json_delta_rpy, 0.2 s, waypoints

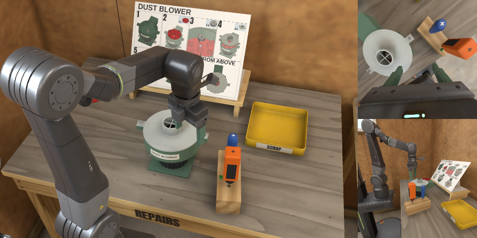R 371 -172 231, 1 -4 -100, -52 -85 2, 80. Base. Camera -324 -365 997, 68 22 -70, 28 -96 -3

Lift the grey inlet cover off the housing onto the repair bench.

{"arm": {"position": {"x": 40.6, "y": 41.5, "z": -15.7}, "rotation": {"roll": 1.2, "pitch": 0.2, "yaw": 17.0}}, "base": {"forward": 0.3, "left": 0.1, "turn_left": 0.0}}
